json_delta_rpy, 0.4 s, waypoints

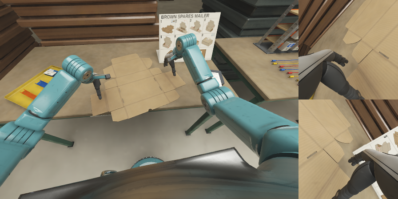R 655 -243 879, -8 -13 -99, 97 21 -10, 96, tips 15 -12 123, 21 106 124, 4 106 125. L 556 199 878, -13 8 -99, -97 -21 11, 96, tips 15 12 123, 21 -106 124, 4 -106 125. Base. Head -10 56. Camera 154 -13 1310, 55 -10 -83, -18 -98 0

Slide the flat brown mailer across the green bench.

{"right": {"position": {"x": -0.4, "y": 1.2, "z": -38.9}, "rotation": {"roll": 0.0, "pitch": 0.0, "yaw": 0.5}, "thumb": {"thumb_x": 0.0, "thumb_y": 0.1, "thumb_z": 0.0}, "index": {"index_x": 0.0, "index_y": -0.1, "index_z": 0.0}}, "left": {"position": {"x": -0.2, "y": -0.4, "z": -39.0}, "rotation": {"roll": 0.3, "pitch": 0.0, "yaw": 0.0}}, "base": {"forward": 0.0, "left": -0.1, "turn_left": 0.0}}
